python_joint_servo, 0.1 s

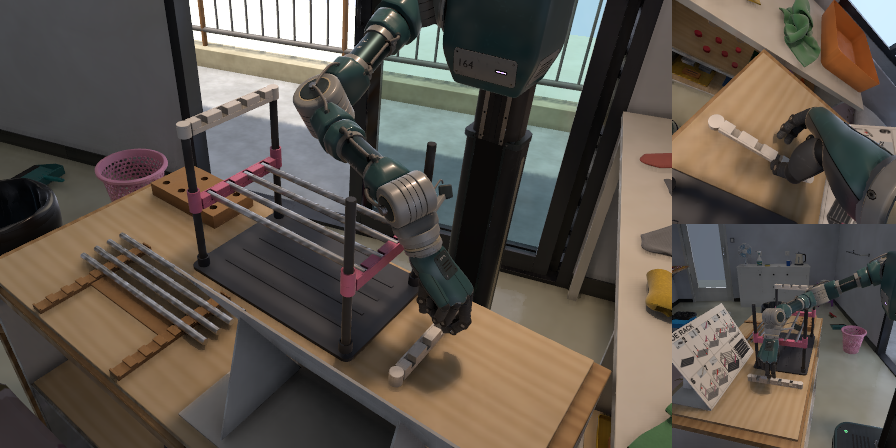R joints 64 5 -80 72 76 -63 -28, 505 179 862, 0 -16 -99, 0 99 -16, 33, tips 15 22 125, 24 71 126, 6 71 125, -10 40 66, -22 39 59. Torso joints 736. Base. Camera 1159 465 1536, -65 -50 -58, -62 79 2
arm.servo_j([1.114, 0.088, -1.401, 1.261, 1.318, -1.105, -0.484])
arm.gripper.move(0.033)
arm.move_thumb(0.015, 0.022, 0.125)
arm.move_index(0.024, 0.071, 0.126)
arm.move_middle(0.006, 0.071, 0.125)
arm.move_ring(-0.010, 0.040, 0.066)
arm.move_little(-0.022, 0.039, 0.059)
torso.move(0.736)
base.move(0.000, 0.000, 0.000)

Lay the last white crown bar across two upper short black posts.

arm.servo_j([1.093, 0.084, -1.409, 1.250, 1.303, -1.084, -0.491])
arm.gripper.move(0.034)
arm.move_thumb(0.015, 0.023, 0.125)
arm.move_middle(0.006, 0.070, 0.126)
arm.move_ring(-0.010, 0.040, 0.065)
arm.move_little(-0.021, 0.039, 0.059)
